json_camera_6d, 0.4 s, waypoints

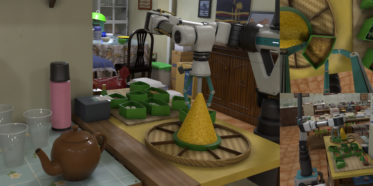R 223 72 1310, -1 96 28, 16 -27 95, 71, tips 0 -78 199, 20 13 200, -20 13 200. Base. Camera 463, 3 -97 -25
{"arm": {"position": [0.223, 0.072, 1.310], "rotation": [-0.988, -0.057, 0.146, 0.156, -0.272, 0.950], "gripper": 0.071, "thumb": [0.000, -0.078, 0.199], "index": [0.020, 0.013, 0.200], "middle": [-0.020, 0.013, 0.200]}, "base": [0.000, 0.000, 0.000]}

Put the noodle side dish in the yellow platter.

{"arm": {"position": [0.222, 0.091, 1.315], "rotation": [-0.988, -0.057, 0.145, 0.155, -0.269, 0.950], "gripper": 0.057, "thumb": [0.000, -0.051, 0.201], "index": [0.016, -0.005, 0.195], "middle": [-0.016, -0.006, 0.196]}, "base": [0.000, 0.000, 0.000]}
